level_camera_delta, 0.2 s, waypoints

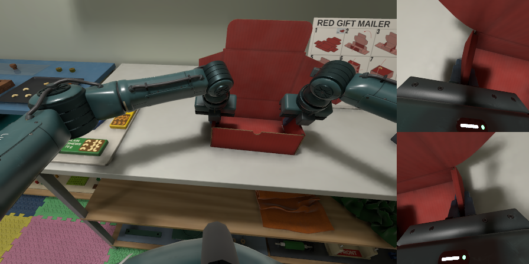R 282 356 432, 6 89 45, 99 0 -14, 9. L 54 374 464, 6 90 43, 99 -1 -13, 10. Base. Head 5 43. Camera 395, 0 68 73, 100 0 0

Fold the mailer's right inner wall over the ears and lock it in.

R501512501500500500499 L498527501502500501499 B500500500
